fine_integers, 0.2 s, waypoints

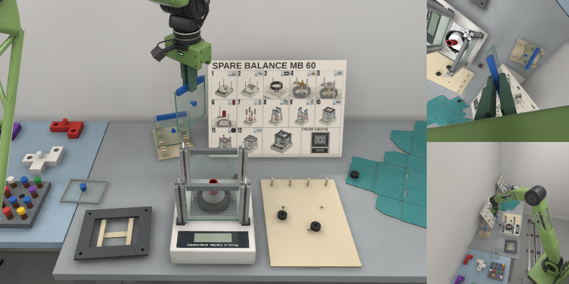R 802 72 292, 0 0 -100, 12 99 0, 9. Base. Camera 141 -451 814, 64 44 -64, 56 -83 -1
80196,7153,29242,1811,31351,65,890,0,0,0

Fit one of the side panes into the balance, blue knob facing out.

78391,2146,30742,-380,31404,67,9,-2,-3,0
